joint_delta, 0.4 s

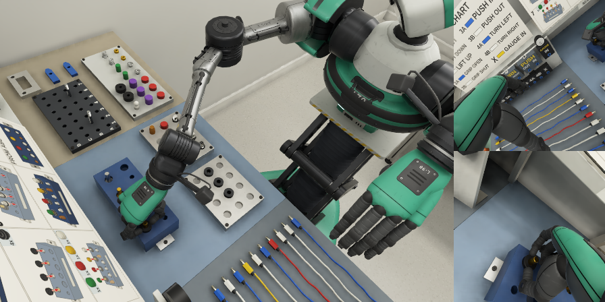R joints 91 23 -88 62 60 -58 47, 703 -103 50, 1 3 -100, 100 1 1, 11, tips 16 29 106, 18 64 108, 6 45 63, -10 42 56, -22 42 51. L joints 103 55 -61 116 76 -100 55, 471 182 298, 0 0 -100, -100 0 0, 96, tips 15 12 123, 21 -106 124, 4 -106 125, -13 -107 122, -28 -104 102. Torso joints 237. Base. Camera 815 157 727, -47 -37 -80, -74 66 13

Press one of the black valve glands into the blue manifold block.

R497497500494503498495498t500500500i500500500m500499501r500500500l500500499 L501497500495499499498500 T499
